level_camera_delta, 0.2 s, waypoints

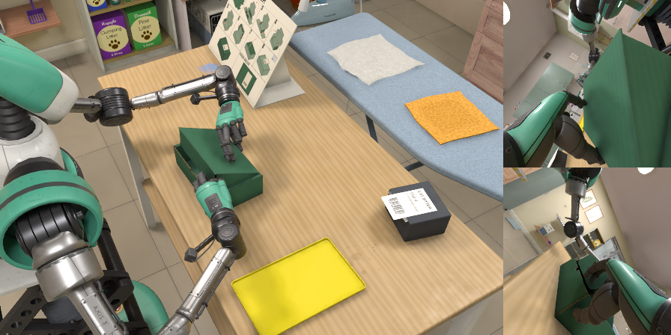R -131 956 846, 1 67 74, -50 -64 58, 61, tips 15 8 125, 23 85 126, 6 83 125, -10 40 66, -22 40 60. L -72 933 978, 30 79 -54, 20 50 84, 96, tips 15 9 123, 21 -101 126, 6 -103 125, -10 -41 66, -21 -39 59. Base. Camera 1026, -2 71 70, 100 3 0

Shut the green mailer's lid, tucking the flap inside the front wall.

R495505498500501501499t500500500i500500500m499500501r500500500l500500500 L496506499509503496499t501498500i506496498m500500499l500500500 B500500500
